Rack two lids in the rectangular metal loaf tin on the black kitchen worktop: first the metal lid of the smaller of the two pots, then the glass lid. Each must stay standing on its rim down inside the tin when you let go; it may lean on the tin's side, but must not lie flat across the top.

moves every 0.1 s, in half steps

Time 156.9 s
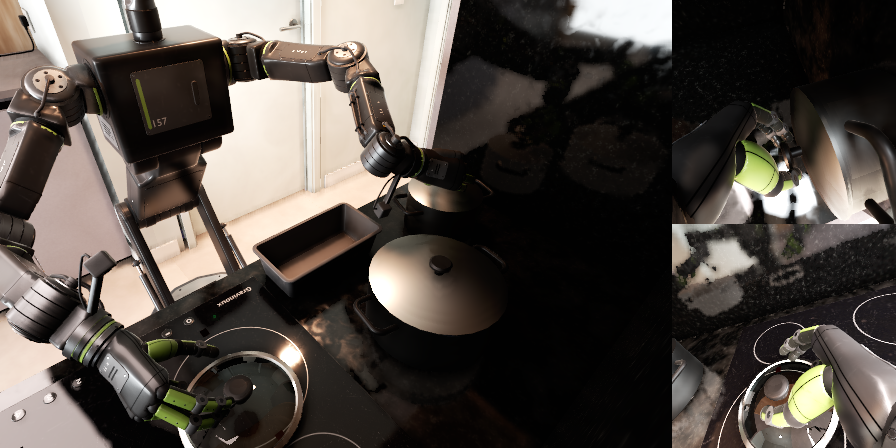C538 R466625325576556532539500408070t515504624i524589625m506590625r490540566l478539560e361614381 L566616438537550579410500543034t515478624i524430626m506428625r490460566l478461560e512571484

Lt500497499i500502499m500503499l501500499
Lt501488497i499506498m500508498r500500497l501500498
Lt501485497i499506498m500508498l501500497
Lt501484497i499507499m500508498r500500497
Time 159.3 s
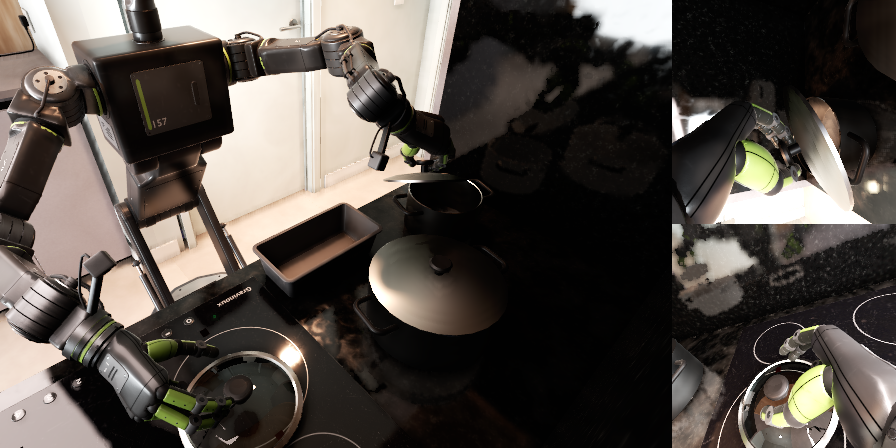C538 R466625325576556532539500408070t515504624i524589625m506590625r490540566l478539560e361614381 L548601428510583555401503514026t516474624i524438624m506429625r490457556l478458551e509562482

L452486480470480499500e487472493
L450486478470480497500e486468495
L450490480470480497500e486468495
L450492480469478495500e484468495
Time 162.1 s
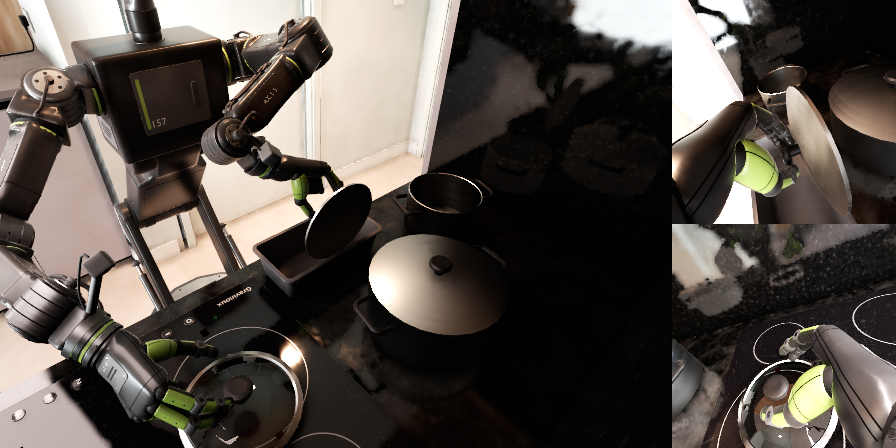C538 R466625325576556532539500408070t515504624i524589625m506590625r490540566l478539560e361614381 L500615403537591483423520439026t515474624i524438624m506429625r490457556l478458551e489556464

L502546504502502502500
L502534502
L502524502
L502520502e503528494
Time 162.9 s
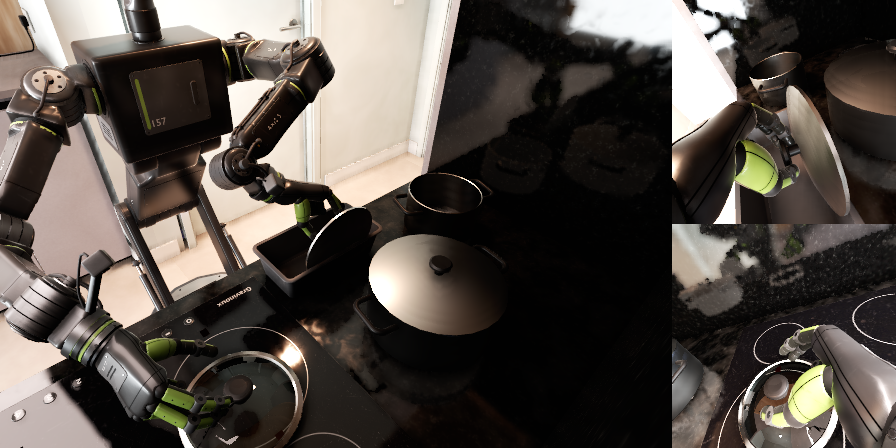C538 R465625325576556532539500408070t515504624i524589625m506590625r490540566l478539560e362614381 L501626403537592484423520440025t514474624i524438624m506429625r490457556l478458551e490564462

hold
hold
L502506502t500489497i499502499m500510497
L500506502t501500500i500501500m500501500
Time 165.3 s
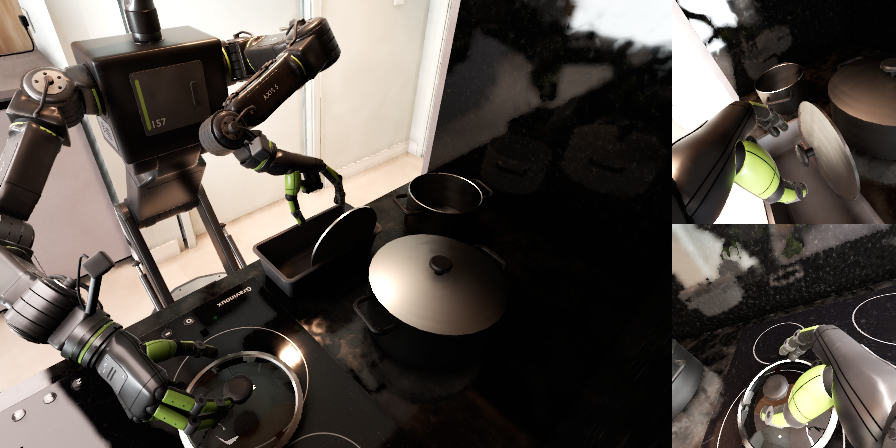C538 R466625325576556532539500408070t515504624i524589625m506590625r490540566l478539560e361614381 L497613407532593481417518448070t515495625i523410625m506410625r490460566l479460559e494555468

L509438539505532508500e536448563
L512434545505534508500e532444573
L514436547507534509500e525440582
L518436549507534509500e525450586
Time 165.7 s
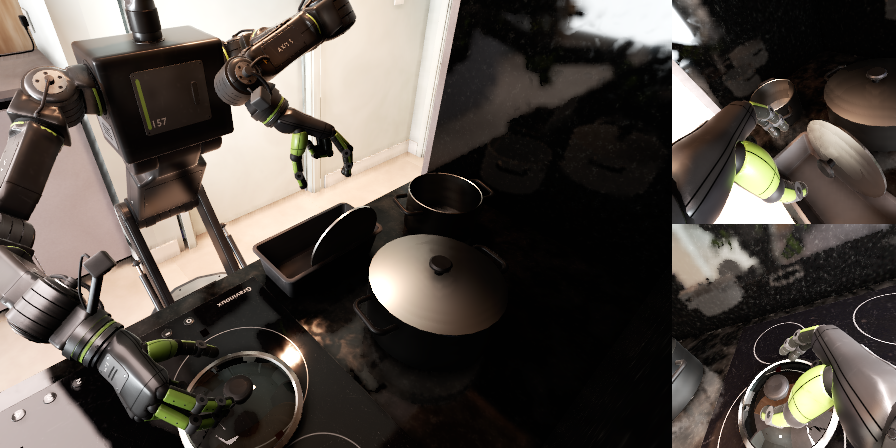C538 R466625325576556532539500408070t515504624i524589625m506590625r490540566l478539560e362614381 L499599415521595477405514471070t515495625i523410625m506410625r490460566l479460559e501542485

L518436549507534507500
L520438548507534507500
L522442548509534507500
L524442550508534505500
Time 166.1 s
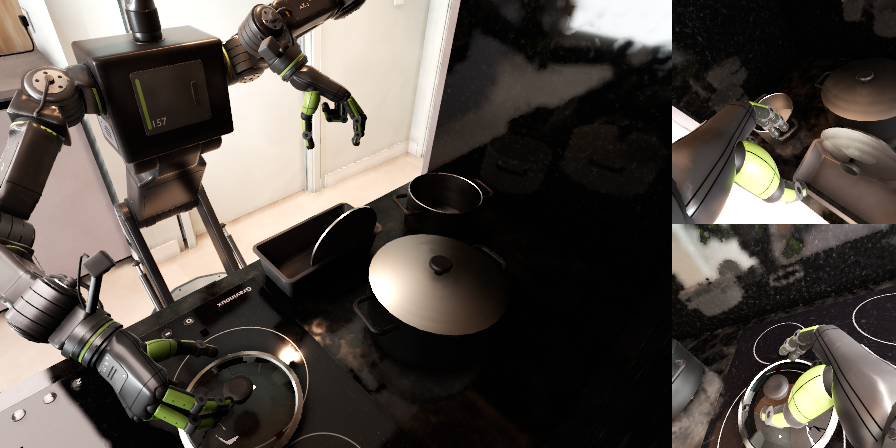C538 R466625325576556532539500408070t515504624i524589625m506590625r490540566l478539560e362614381 L503586426509597479400509498070t515495625i523410625m506410625r490460566l479460559e507537505

L522444550508534505500
L520446548508534505500
L522448548510534503500
L522452546510534503500
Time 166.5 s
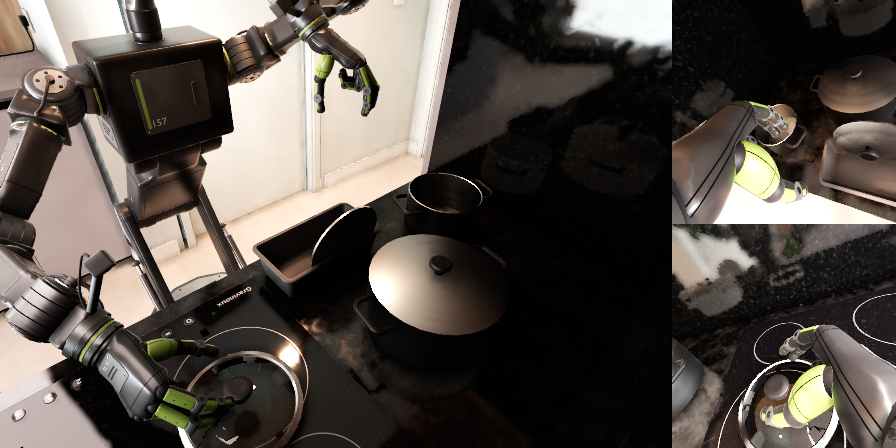C538 R466625325576556532539500408070t515504624i524589625m506590625r490540566l478539560e362614381 L508574436501599484403505524070t515495625i523410625m506410625r490460566l479460559e511539521

L520458542510534503500e507510554
L517468537510532501500e504510544
L513480531508526501500e505512532
L508492521506520501500
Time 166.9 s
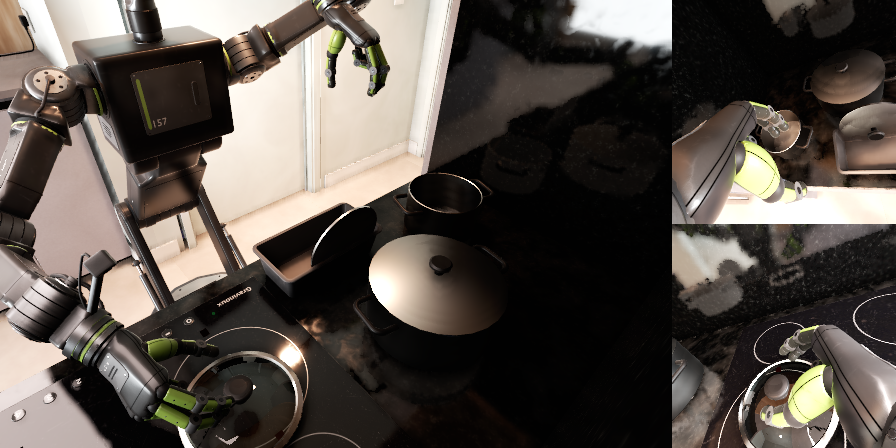C538 R466625325576556532539500408070t515504624i524589625m506590625r490540566l478539560e362614381 L512567444496600491411500546070t515495625i523410625m506410625r490460566l479460559e513541531

L505500512504512500500
L502502504502506500500
L498500502
hold
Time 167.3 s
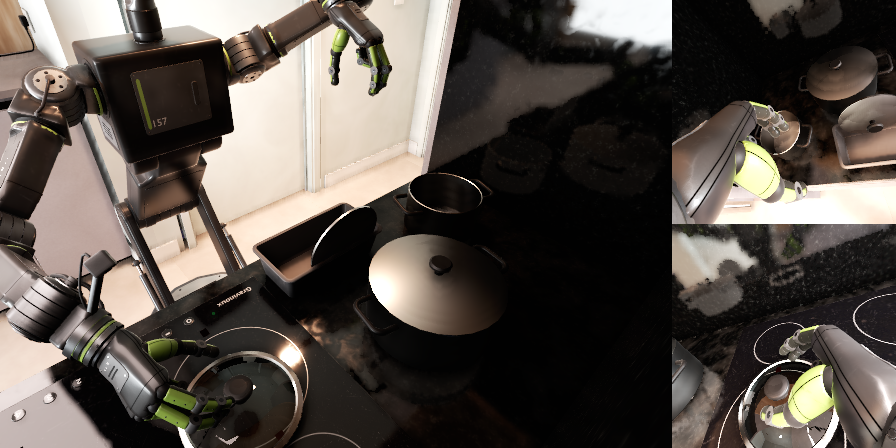C538 R466625325576556532539500408070t515504624i524589625m506590625r490540566l478539560e362614381 L513568445495600493415499552070t515495625i523410625m506410625r490460566l479460559e513542533

hold
R513516507t500505500i500495500m500495500
R527534510
R527540512t500505500i500495500m500495500
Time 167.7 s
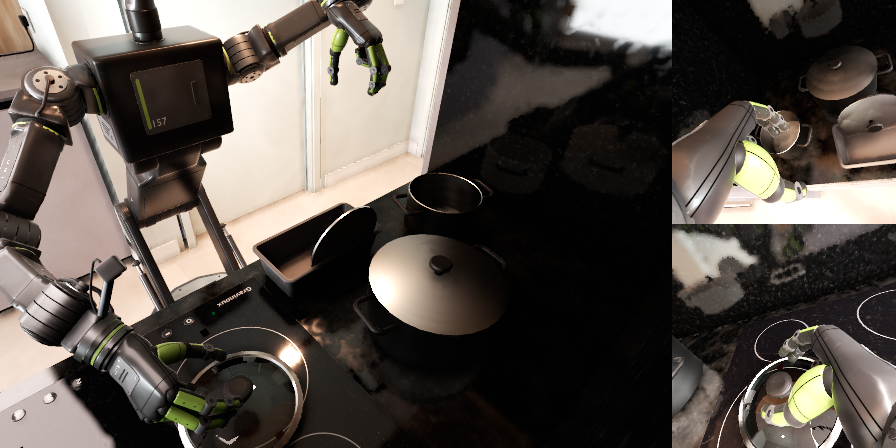C538 R469629326576556532539500408064t515508624i523586625m506586625r490540566l478539560e364616382 L512568446495600493414499552070t515495625i523410625m506410625r490460566l479460559e513542533

R519532508t500504500i500498500
R508518505t500514499i500494500m500494499r500500498l501500498
Rt500505500i500497500m500497500r501500500l501500500
R496498502t500498500i500501500m501500500r500500501
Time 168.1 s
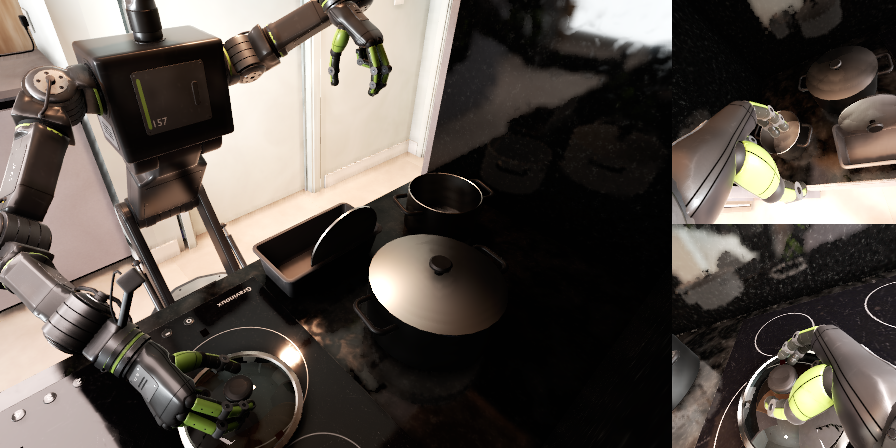C538 R472634327576556532539500408048t515518624i523581625m506581625r490540565l479539559e366617383 L513568445495600493414499552070t515495625i523410625m506410625r490460566l479460559e513542533

Ri500503500m500502500l500500501
Ri500502500m500502500
hold
R500494502t500499500
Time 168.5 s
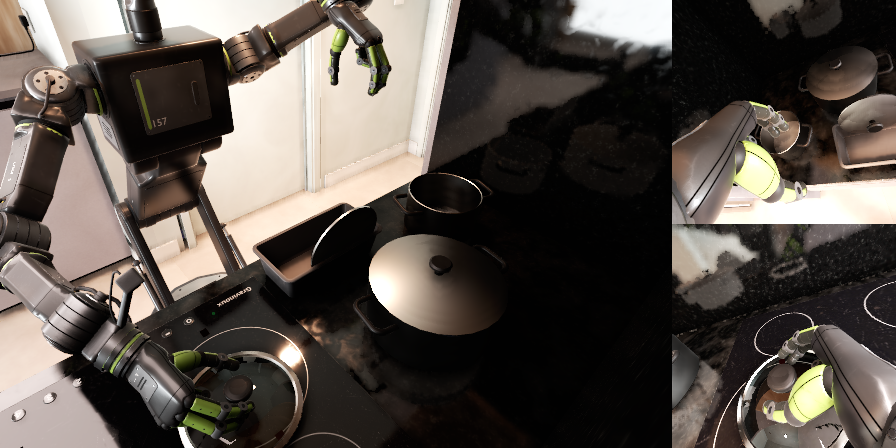C538 R471634327576556532539500408057t515511624i523583625m506583625r490540566l479539560e366617383 L512568445495600493414499552070t515495625i523410625m506410625r490460566l479460559e513542533

hold
R498494504
hold
hold
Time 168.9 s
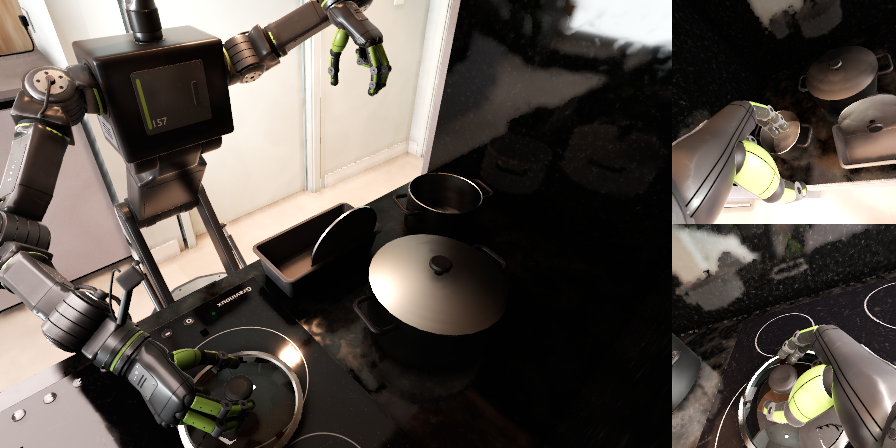C538 R471634327576556532539500408058t515511624i523583625m506583625r490540566l479539560e366617383 L512568445495600493414499552070t515495625i523410625m506410625r490460566l479460559e513542533

hold
R498502498500502498500t500505500i500495500m500495500
R498506498
R500504500t500505500i500495500m500495500
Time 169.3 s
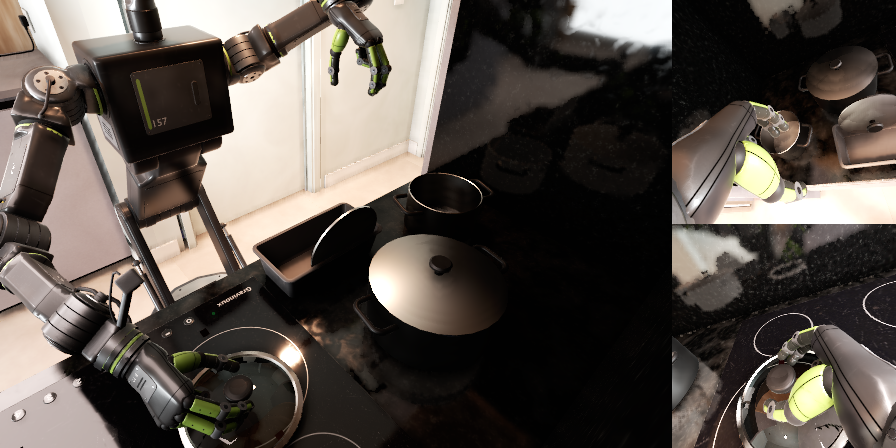C538 R471635327577556532538500408051t515514624i523580625m506580625r490540566l479539560e366618383 L512568445495600493414499552070t515495625i523410625m506410625r490460566l479460559e513542533

Rt500504500i500495500m500495500
Rt500504500i500495500m500495500
Rt500504500i500495500m500495500
Rt500504500i500495500m500495500
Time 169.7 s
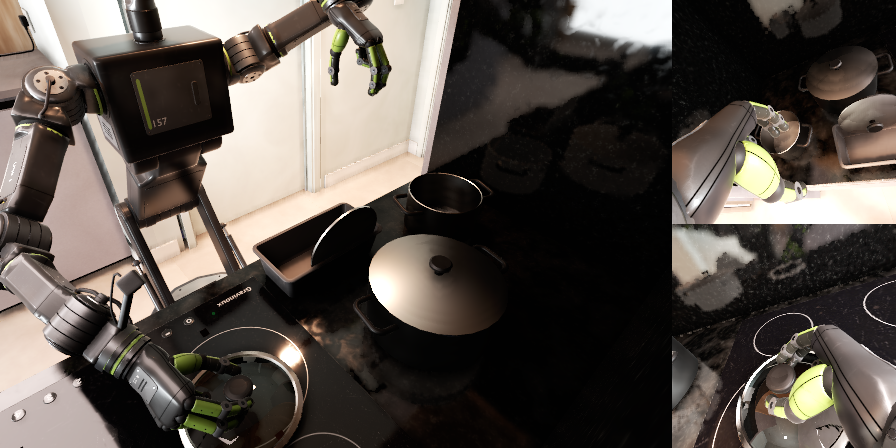C538 R471635327577556532538500408041t515518624i523574625m506574625r490540566l479539560e366618383 L512568445495600493414499552070t515495625i523410625m506410625r490460566l479460559e513542533

Rt500504500i500495500m500495500
Rt500504500i500495500m500495500
Rt500504500i500499500m500495500
Rt500506499i500497499m500498499r500500499
